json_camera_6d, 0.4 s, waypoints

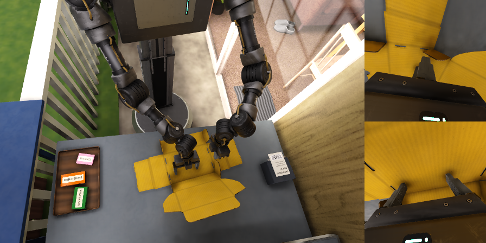R 21 245 996, 2 69 73, 96 -21 17, 100. L 166 169 951, -3 64 77, 28 74 -61, 0. Base. Camera 1023, 8 -40 -91
{"right": {"position": [0.021, 0.245, 0.996], "rotation": [-0.274, -0.696, 0.663, 0.962, -0.212, 0.174], "gripper": 0.100}, "left": {"position": [0.166, 0.169, 0.951], "rotation": [0.958, -0.199, 0.206, 0.284, 0.740, -0.610], "gripper": 0.000}, "base": [0.000, 0.000, 0.000]}

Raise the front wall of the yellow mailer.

{"right": {"position": [0.020, 0.249, 1.008], "rotation": [-0.275, -0.703, 0.656, 0.961, -0.213, 0.174], "gripper": 0.100}, "left": {"position": [0.153, 0.093, 0.955], "rotation": [0.901, -0.100, 0.422, 0.394, 0.594, -0.701], "gripper": 0.000}, "base": [0.000, 0.000, 0.001]}
